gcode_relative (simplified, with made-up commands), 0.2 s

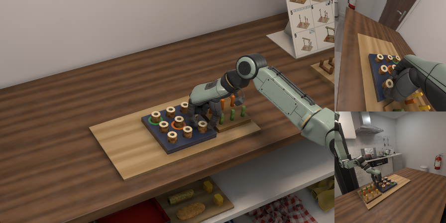R 528 186 56, 0 0 -100, 72 69 0, 14, tips 19 32 149, 21 77 151, 8 53 80, -13 50 71. Camera -551 975 1174, 66 -41 -63, -50 -87 3

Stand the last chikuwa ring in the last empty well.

G91 G1 X0.1 Y0.1 Z-0.8 A0.0 B0.0 C0.0 S14.7
M100 (thumb) -0.1 -0.9 0.1
